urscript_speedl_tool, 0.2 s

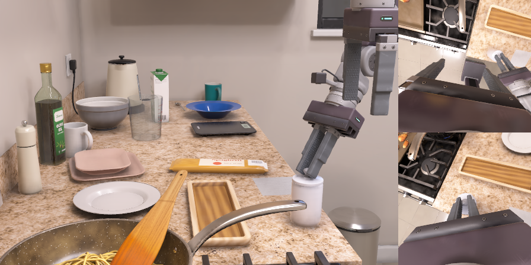R 224 327 952, -47 82 -34, -59 0 81, 17. L 266 148 776, 0 100 0, -7 0 100, 110. Camera 447, 0 25 97, 100 0 0

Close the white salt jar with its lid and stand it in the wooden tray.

speedl(in_tool([-0.003, -0.001, -0.003, 0.00, 0.00, 0.00]), a=5) # right
rq_move(123) # right
speedl(in_tool([-0.002, 0.001, -0.001, 0.00, 0.00, 0.00]), a=5) # left
rq_move(0) # left
